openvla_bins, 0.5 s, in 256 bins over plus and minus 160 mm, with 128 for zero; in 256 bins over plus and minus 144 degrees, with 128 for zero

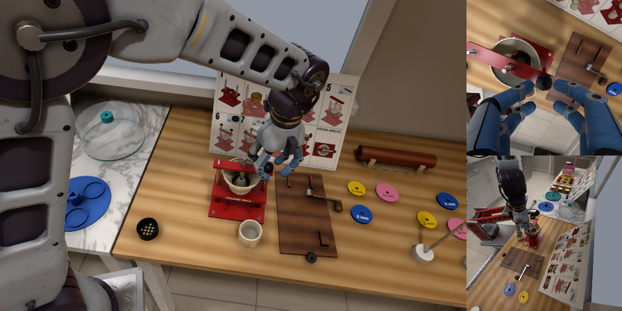R 91 28 657, -6 66 75, 95 -19 25, 28, tips 18 -22 147, 18 22 147, -18 21 146, -18 -21 146. Base. Camera 708, 7 -66 -75

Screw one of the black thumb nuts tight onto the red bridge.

136 119 136 131 91 86 57 128 128 128 128 128 128 128 128 128 128 128 128 128 128 128
